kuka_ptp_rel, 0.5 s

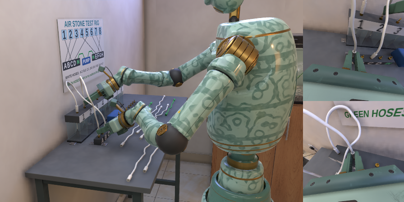R joints 61 11 -56 78 37 -53 42, 679 24 951, 75 45 -49, 52 -86 0, 10. L joints 43 34 -65 105 10 -67 86, 577 118 857, 86 -15 -48, -18 -98 0, 10. Torso joints 310. Base. Camera 125 1140 1304, 22 -94 -28, -97 -23 0

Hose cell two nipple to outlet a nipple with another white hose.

R: PTP_REL {A1 -0.40, A2 -0.10, A3 0.00, A4 -0.58, A5 -0.53, A6 1.01, A7 -0.21}
R: GRIP(0.0)
L: PTP_REL {A1 -0.31, A2 -0.22, A3 -0.02, A4 -0.88, A5 -0.83, A6 0.95, A7 -0.03}
L: GRIP(0.0)
